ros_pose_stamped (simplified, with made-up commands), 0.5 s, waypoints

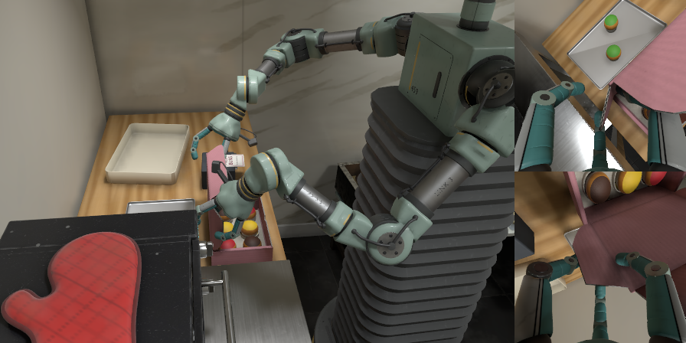R 633 -170 177, 53 29 -80, 52 63 58, 54, tips 0 -35 146, 31 16 147, -30 17 146. L 636 103 176, 53 -30 -79, -34 -93 13, 53, tips 0 35 146, 30 -18 147, -30 -18 146. Base. Camera 666 938 870, -14 -82 -55, -99 15 3
right_pose: {position: {x: 0.6327, y: -0.1704, z: 0.1770}, orientation: {x: 0.351, y: 0.880, z: 0.246, w: 0.204}}
right_gripper: {position: 0.0538}
right_thumb: {thumb_x: 0.0000, thumb_y: -0.0350, thumb_z: 0.1461}
right_index: {index_x: 0.0310, index_y: 0.0161, index_z: 0.1467}
right_middle: {middle_x: -0.0301, middle_y: 0.0175, middle_z: 0.1462}
left_pose: {position: {x: 0.6365, y: 0.1028, z: 0.1759}, orientation: {x: 0.935, y: -0.147, z: 0.301, w: 0.115}}
left_gripper: {position: 0.0534}
left_thumb: {thumb_x: 0.0000, thumb_y: 0.0348, thumb_z: 0.1465}
left_index: {index_x: 0.0299, index_y: -0.0175, index_z: 0.1468}
left_middle: {middle_x: -0.0296, middle_y: -0.0182, middle_z: 0.1459}
base: {forward: 0.0000, left: 0.0000, turn_left: 0.000}

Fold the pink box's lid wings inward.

right_pose: {position: {x: 0.6167, y: -0.1582, z: 0.1775}, orientation: {x: 0.422, y: 0.839, z: 0.252, w: 0.235}}
right_gripper: {position: 0.0529}
right_thumb: {thumb_x: 0.0000, thumb_y: -0.0363, thumb_z: 0.1465}
right_index: {index_x: 0.0260, index_y: 0.0200, index_z: 0.1454}
right_middle: {middle_x: -0.0303, middle_y: 0.0177, middle_z: 0.1463}
left_pose: {position: {x: 0.6191, y: 0.0911, z: 0.1757}, orientation: {x: 0.936, y: -0.067, z: 0.328, w: 0.105}}
left_gripper: {position: 0.0539}
left_thumb: {thumb_x: 0.0000, thumb_y: 0.0339, thumb_z: 0.1460}
left_index: {index_x: 0.0294, index_y: -0.0178, index_z: 0.1468}
left_middle: {middle_x: -0.0336, middle_y: -0.0142, middle_z: 0.1459}
base: {forward: 0.0000, left: 0.0001, turn_left: -0.001}
